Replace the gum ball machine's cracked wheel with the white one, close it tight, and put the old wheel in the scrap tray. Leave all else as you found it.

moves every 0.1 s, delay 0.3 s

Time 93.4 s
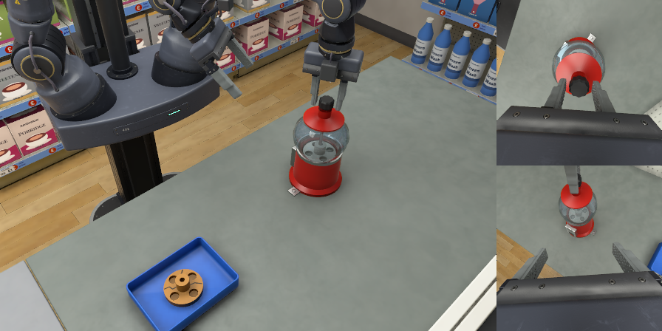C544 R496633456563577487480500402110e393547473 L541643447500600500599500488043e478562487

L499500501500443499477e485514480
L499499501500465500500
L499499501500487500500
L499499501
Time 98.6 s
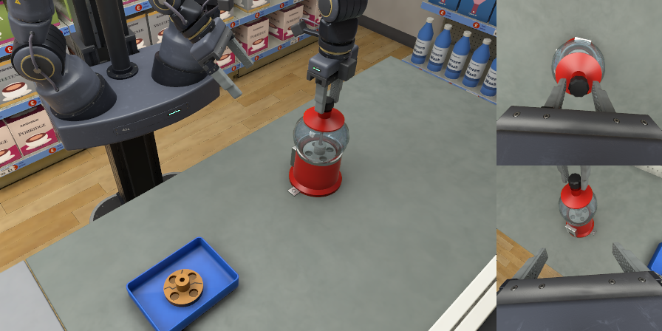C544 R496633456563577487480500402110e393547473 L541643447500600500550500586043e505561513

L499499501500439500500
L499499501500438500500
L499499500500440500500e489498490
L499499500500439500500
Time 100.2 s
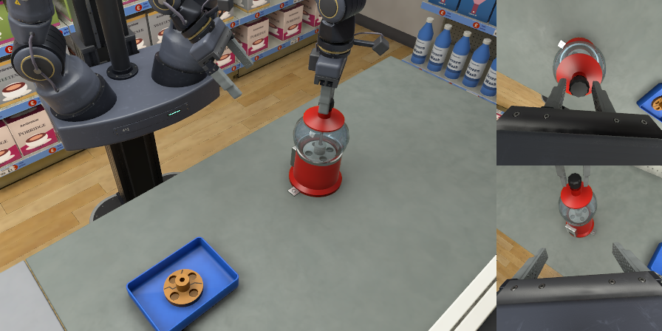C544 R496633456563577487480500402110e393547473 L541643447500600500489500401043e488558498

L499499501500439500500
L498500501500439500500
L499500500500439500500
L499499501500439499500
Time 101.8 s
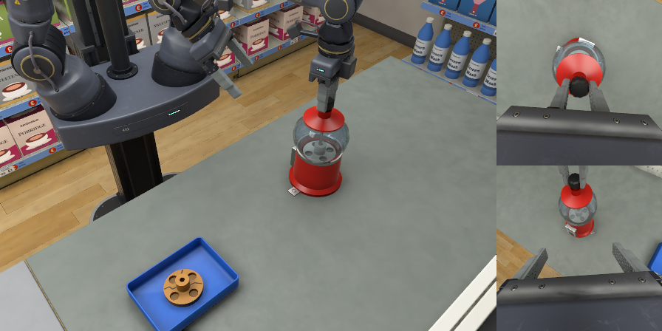C544 R496633456563577487480500402110e393547473 L541643447500600500554500584031e470568478

L500500501500550500500
L500500501500560500500
L500500501500561500500
L500500500500561500500e513491515
L500500500500562500500
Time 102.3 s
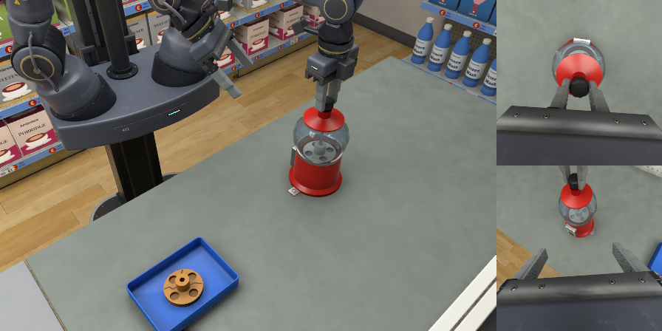C544 R496633456563577487480500402110e393547473 L541643447500600500580500561031e472566481

L500500500500561500500
L500500500500562500500
L500500500500561500500
L499500500500562500500
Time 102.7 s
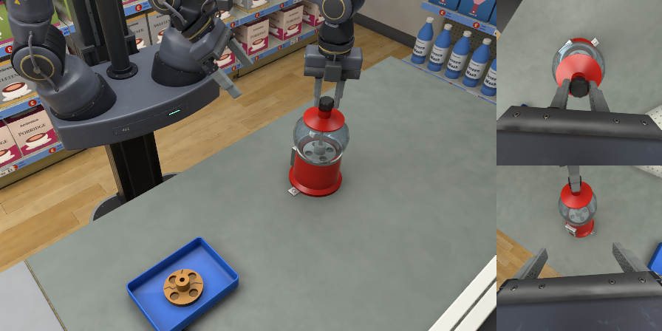C544 R496633456563577487480500402110e393547473 L541643447500600500597500477031e478561488

L499500500500560500500e513498511
L499500500500562501500
L499500500500562501500
L499500500500561500500
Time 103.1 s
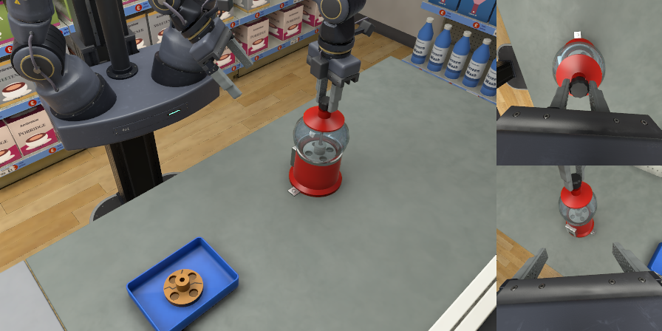C544 R496633456563577487480500402110e393547473 L541643447500600500543500410031e484559495

L499500500500560500500
L498500500500561500500
L498500500500561500500
L498500500500561500500e510501506
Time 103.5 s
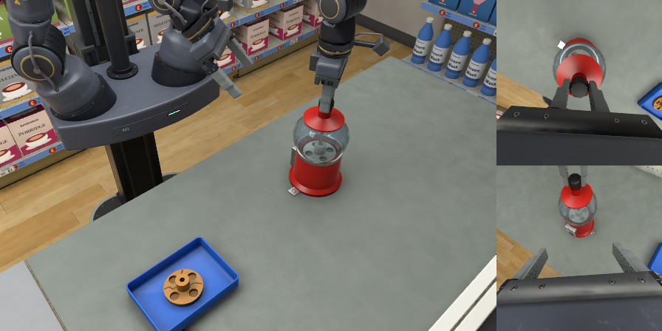C544 R496633456563577487480500402110e393547473 L541643447500600500456500410031e490558500

L498500500500562500500
L498500500500562500500
L498500501500561500500
L499500501500562500500
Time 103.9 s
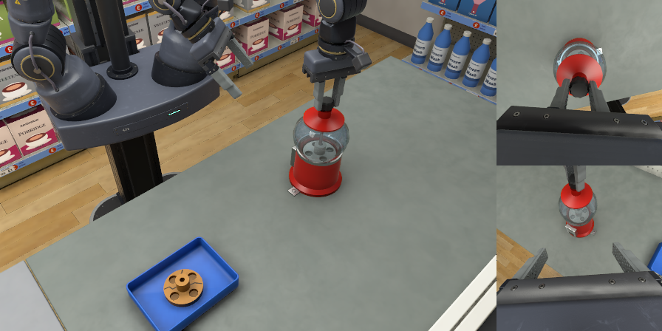C544 R496633456563577487480500402110e393547473 L541643446500600500401500488031e496558505

L499500501500561500500
L499500501500562500500
L499500501500561500500
L499500501500560500500
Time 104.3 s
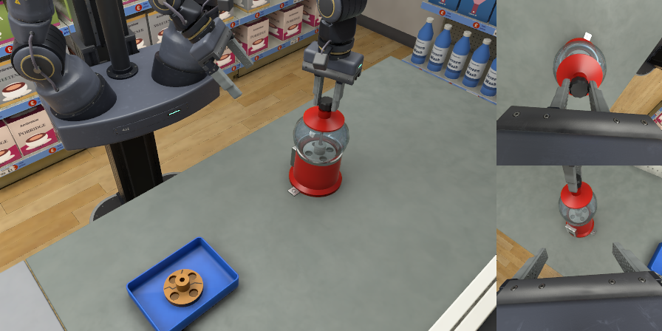C544 R496633456563577487480500402110e393547473 L541643446500600500421500562031e499559508

L499500501500561500500e507503504
L499500501500561500500
L500500501500561500500
L500500501500558500512
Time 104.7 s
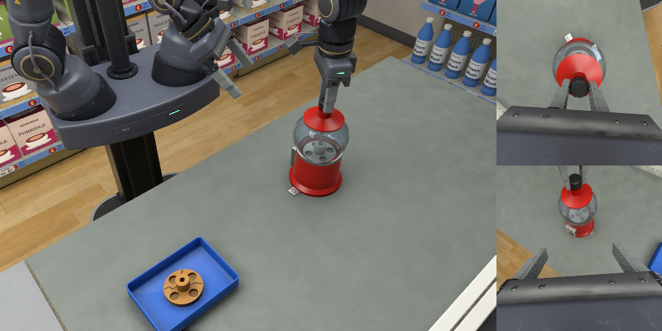C544 R496633456563577487480500402110e393547473 L541644447500600500499500600031e504560511

L500500501500536500500
L499500500500514500500
L499500500
hold
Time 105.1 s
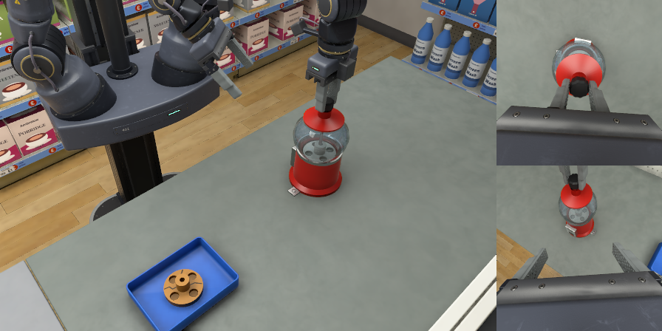C544 R496633456563577487480500402110e393547473 L541644447500600500580500560031e507562514

hold
L499499501500475500500
L499499501500451499500
L498498500500441499500
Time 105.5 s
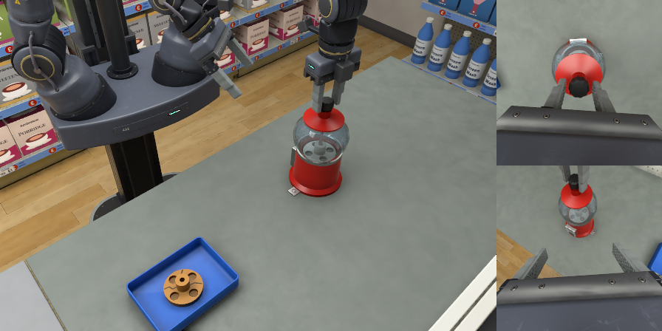C544 R496633456563577487480500402110e393547473 L541644447500600500583500555043e508562514

L498498500500440500500
L499499500500440500500
L499500500500440500500
L498499500500441500500
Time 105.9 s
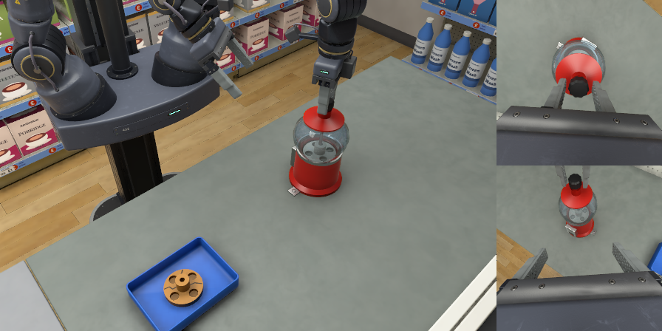C544 R496633456563577487480500402110e393547473 L541644447500600500521500598043e504560512

L498499501500439500500
L498499501500441500500
L499499500500441500500e488498490
L499499500500440500500
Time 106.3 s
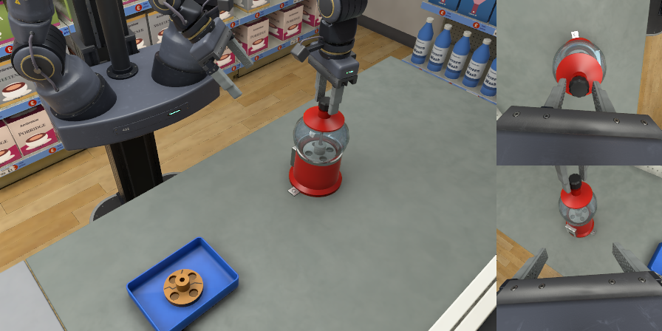C544 R496633456563577487480500402110e393547473 L541644447500600500439500579043e501559510

L499499500500440500500
L499499501500440500500
L499499500501440500500
L498499500501441500500
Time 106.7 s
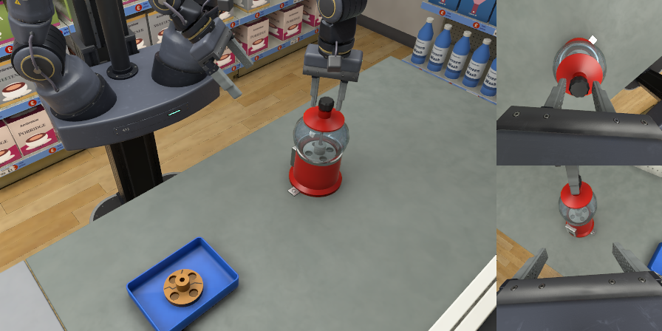C544 R496633456563577487480500402110e393547473 L541644447500600500401500515043e497559507

L498499500500441500500
L498500501500441500500
L499500501500441500500e486501487
L499499501500440500500
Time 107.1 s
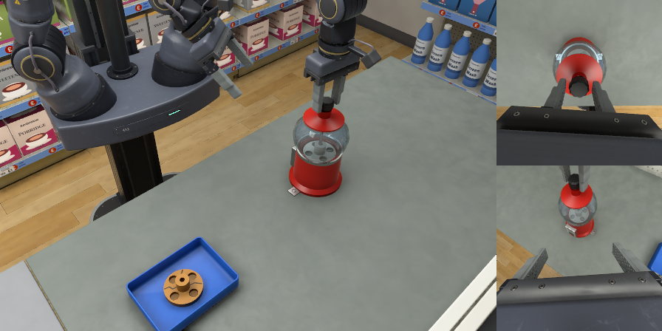C544 R496633456563577487480500402110e393547473 L541644446500600500433500426043e492558502

L499499500500443499477
L499499500500464500500
L499499501500487500500
hold
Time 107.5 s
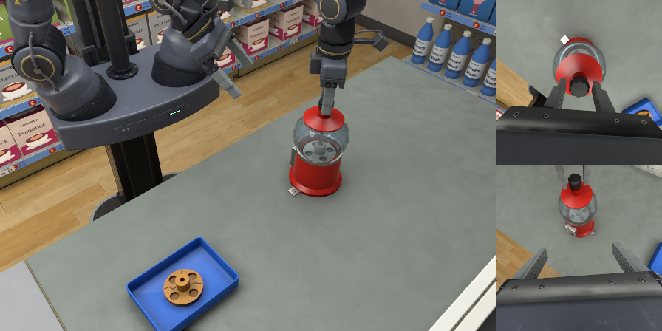C544 R496633456563577487480500402110e393547473 L541644447500600500512500401043e486558497

L499499501
hold
hold
hold
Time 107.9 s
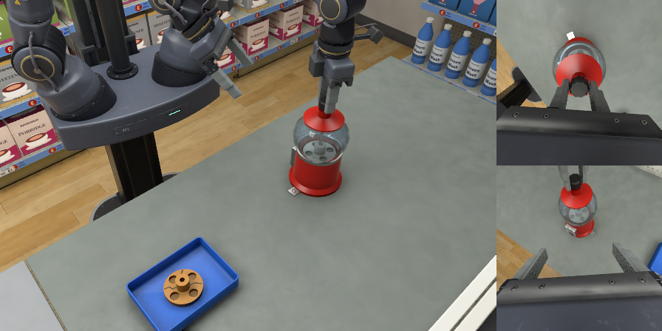C544 R496633456563577487480500402110e393547473 L541644447500600500523500403032e486559496

L499499500500525500500
L499499501500549500500
L499499500500558500500
L499499500500559500500
L499499500500559500500
L499499500500560500500
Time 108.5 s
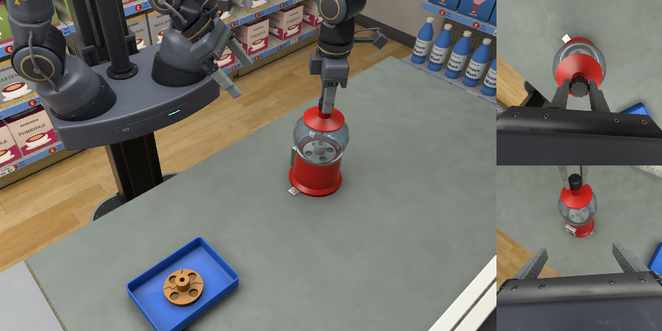C544 R496633456563577487480500402110e393547473 L541644447500600500489500401032e488558499

L499499500500559500500e509501506
L499499500500559500500
L499499500500560500500
L499499500500560500500
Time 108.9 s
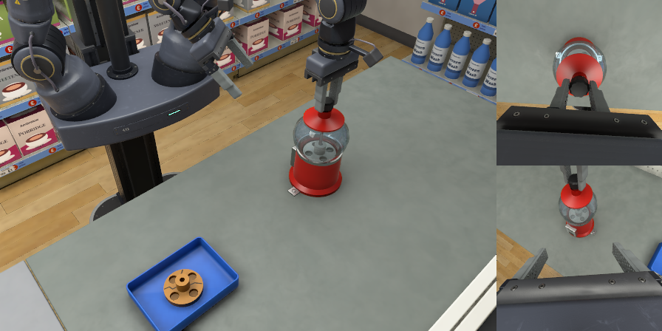C544 R496633456563577487480500402110e393547473 L541644447500600500417500444032e494558504

L499499500500561500500
L499499500500560500500
L499499501500562500500
L499500501500562500500
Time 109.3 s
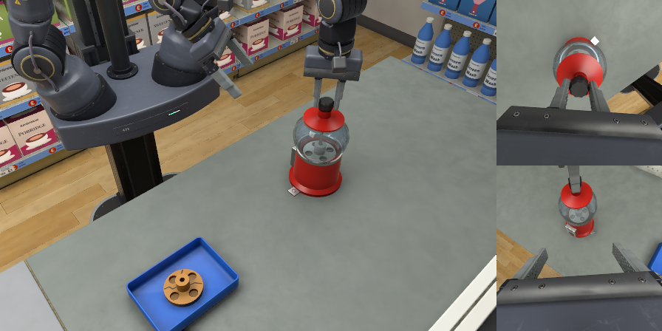C544 R496633456563577487480500402110e393547473 L541644447500600500404500527032e498559507

L499500500500564500500
L498500500500559500500
L498499500499538500500
hold
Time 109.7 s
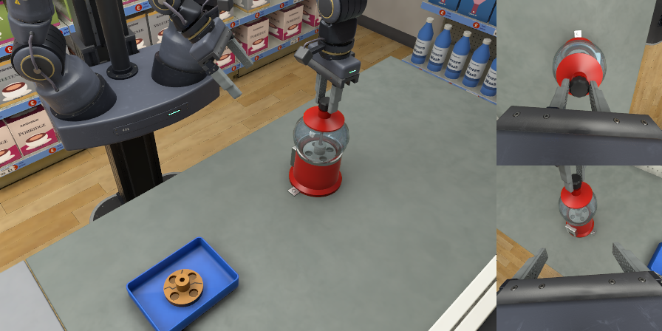C544 R496633456563577487480500402110e393547473 L541644447500600500456500590032e502560510

L499499500500505500500
hold
hold
L499499500500525500500
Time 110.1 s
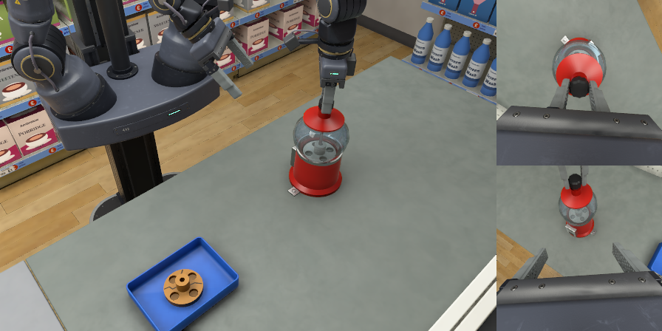C544 R496633456563577487480500402110e393547473 L541644447500600500509500600032e505561512

L499499500500545500500e504502502
L499499500500537500500
hold
L498499500500505500500
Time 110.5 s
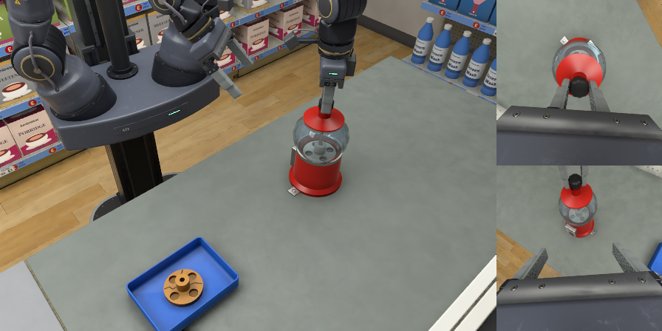C544 R496633456563577487480500402110e393547473 L541644447500600500530500595032e506561512

hold
L498499500500502500518
hold
hold
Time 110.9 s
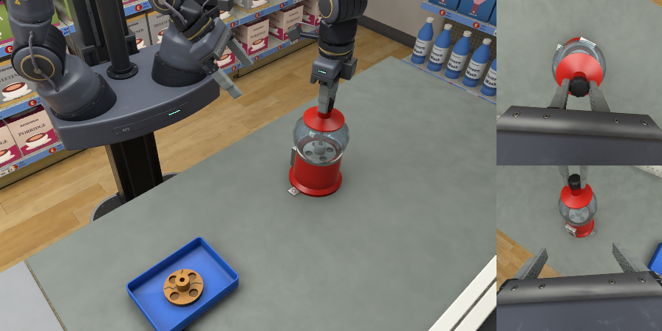C544 R496633456563577487480500402110e393547473 L541644447500600500550500587032e506561512

hold
hold
hold
L499498501500500500540
L499493501500500500540
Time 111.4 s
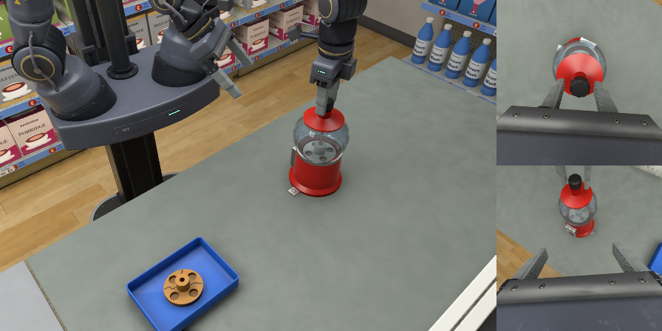C544 R496633456563577487480500402110e393547473 L541644446500600500551500586050e506561512

L499485501500500500540
L498471501500500499531
L497461502
L490458510500500500500
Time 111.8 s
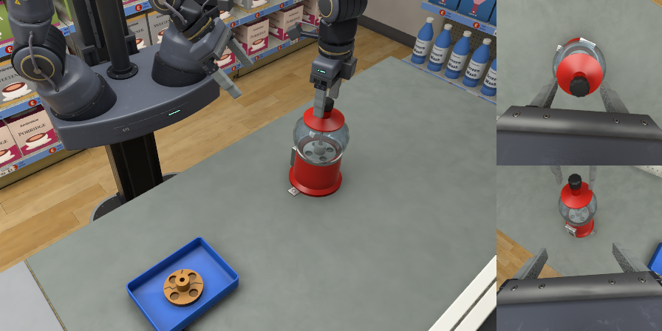C544 R496633456563577487480500402110e393547473 L541642447500600500551500586086e505561513

L483461519
L477467526
L475473527500500500500
L480482521
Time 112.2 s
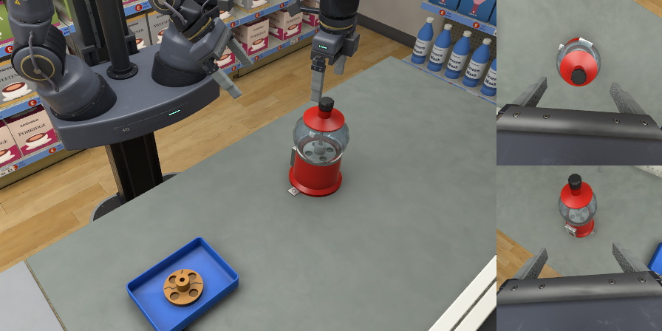C544 R496633456563577487480500402110e393547473 L539629448500600500551500586109e503558517

L487489514
L494495507
hold
hold
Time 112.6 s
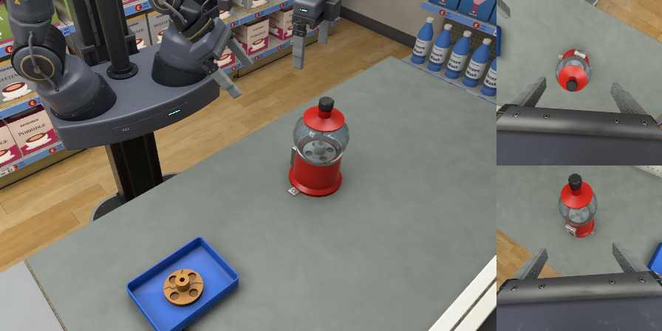C544 R496633456563577487480500402110e393547473 L530618458500600500551500586109e496553529

hold
hold
hold
hold
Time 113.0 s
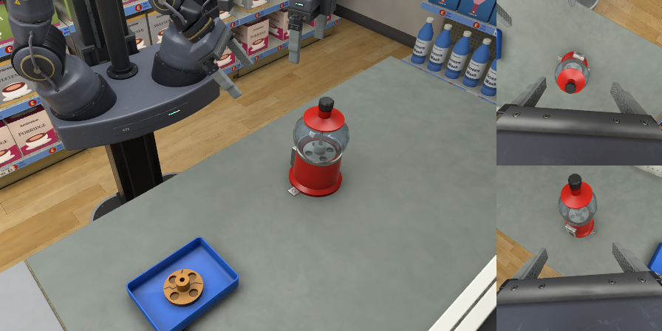C544 R496633456563577487480500402110e393547473 L529617460500600500551500586109e496552530

L498499500
hold
hold
hold
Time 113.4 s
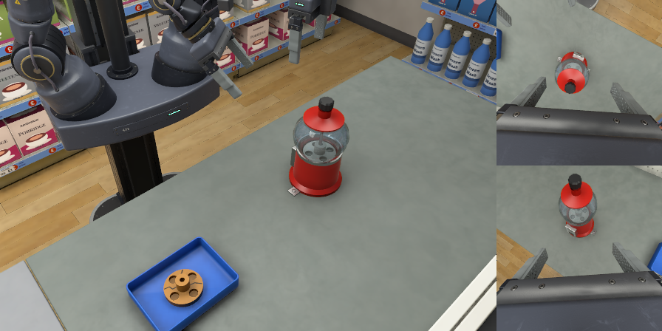C544 R496633456563577487480500402110e393547473 L529617460500600500551500586109e496552530

hold
hold
hold
hold
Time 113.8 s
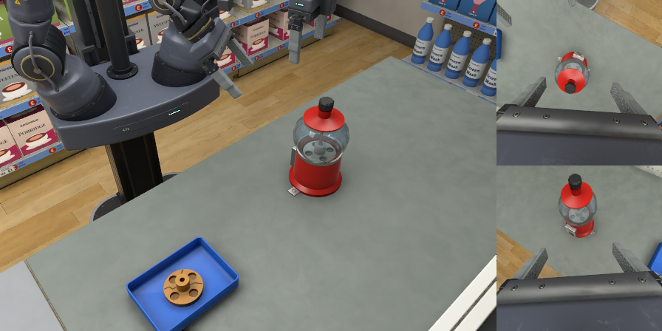C544 R496633456563577487480500402110e393547473 L529617460500600500551500586109e496552530

done
